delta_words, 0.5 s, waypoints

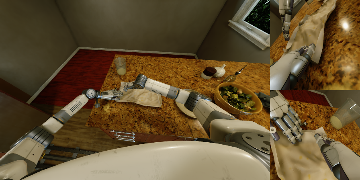R -18 619 435, 6 99 -11, -51 12 85, 28, tips 55 104 75, 26 140 101, 4 154 102, -18 145 98, -40 123 85. L -198 688 398, 9 99 5, -86 11 -50, 30, tips 55 -104 74, 27 -143 97, 4 -154 102, -18 -145 97, -40 -123 85. Base. Head -9 53. Camera 1597, 0 80 60, 100 0 0

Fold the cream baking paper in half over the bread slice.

R right 0 tipaway 0 open 1t500500500i501503496m500499500r500500500l500500500 L right 1 down 16 tipaway 0i500500500m500500500r500500500 B500500500 E499500
